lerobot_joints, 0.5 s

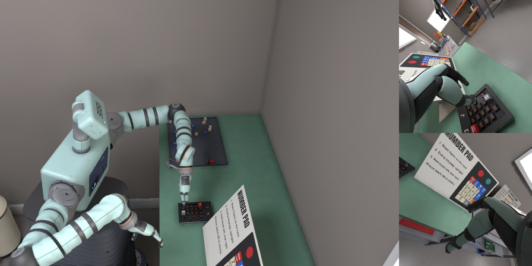R joints 78 104 -42 136 -119 89 -146, 420 -283 224, 0 0 -100, 100 0 0, 81, tips 13 -10 103, 18 89 104, 3 90 105. L joints 90 56 -70 110 107 -57 16, 477 19 112, 2 -5 -100, -29 95 -6, 15, tips 12 -20 104, 13 -59 105, 6 -37 62. Torso joints 200. Camera 722 -985 1331, -14 76 -63, 98 21 3
{"right_j1.pos": 78.3, "right_j2.pos": 103.8, "right_j3.pos": -42.4, "right_j4.pos": 135.8, "right_j5.pos": -119.5, "right_j6.pos": 89.1, "right_j7.pos": -146.5, "right_grip.pos": 100, "right_thumb_x.pos": 12.6, "right_thumb_y.pos": -10.4, "right_thumb_z.pos": 103.3, "right_index_x.pos": 17.8, "right_index_y.pos": 89.0, "right_index_z.pos": 104.3, "right_middle_x.pos": 3.4, "right_middle_y.pos": 89.6, "right_middle_z.pos": 105.3, "left_j1.pos": 89.9, "left_j2.pos": 55.8, "left_j3.pos": -70.5, "left_j4.pos": 110.0, "left_j5.pos": 106.5, "left_j6.pos": -56.8, "left_j7.pos": 15.8, "left_grip.pos": 19, "left_thumb_x.pos": 12.4, "left_thumb_y.pos": -19.8, "left_thumb_z.pos": 104.0, "left_index_x.pos": 13.2, "left_index_y.pos": -58.6, "left_index_z.pos": 105.3, "left_middle_x.pos": 5.6, "left_middle_y.pos": -36.6, "left_middle_z.pos": 61.8, "t1.pos": 200.2}

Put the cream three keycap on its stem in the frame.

{"right_j1.pos": 78.3, "right_j2.pos": 103.8, "right_j3.pos": -42.4, "right_j4.pos": 135.8, "right_j5.pos": -119.5, "right_j6.pos": 89.1, "right_j7.pos": -146.5, "right_grip.pos": 100, "right_thumb_x.pos": 12.6, "right_thumb_y.pos": -10.3, "right_thumb_z.pos": 103.3, "right_index_x.pos": 17.8, "right_index_y.pos": 89.0, "right_index_z.pos": 104.3, "right_middle_x.pos": 3.4, "right_middle_y.pos": 89.6, "right_middle_z.pos": 105.3, "left_j1.pos": 93.3, "left_j2.pos": 61.4, "left_j3.pos": -76.0, "left_j4.pos": 110.6, "left_j5.pos": 89.2, "left_j6.pos": -43.4, "left_j7.pos": 22.5, "left_grip.pos": 19, "left_thumb_x.pos": 12.6, "left_thumb_y.pos": -19.2, "left_thumb_z.pos": 104.1, "left_index_x.pos": 13.2, "left_index_y.pos": -58.5, "left_index_z.pos": 105.3, "left_middle_x.pos": 5.5, "left_middle_y.pos": -36.7, "left_middle_z.pos": 62.0, "t1.pos": 199.9}
